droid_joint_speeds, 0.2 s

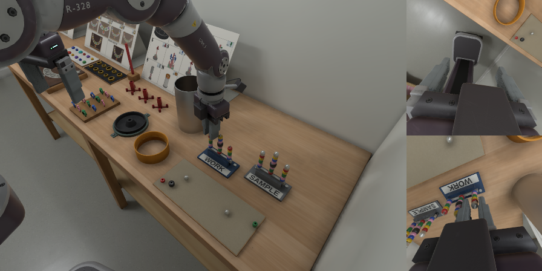R joints 18 58 23 60 -1 39 -167, 531 -345 105, 0 -1 -100, 50 86 -1, 19. L joints -40 23 8 109 0 39 40, 347 -54 293, 0 0 -100, 0 -100 0, 94. Torso joints 870. Base. Camera 50 -518 592, 66 27 -70, 37 -93 -1

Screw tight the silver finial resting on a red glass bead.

[-0.01, 0.04, -0.02, -0.04, 0.00, 0.04, -0.02, 0.80, 0.00, 0.00, 0.00, 0.00, 0.00, 0.00, 0.00, 0.00, 0.000, 0.000, 0.000, 0.00]
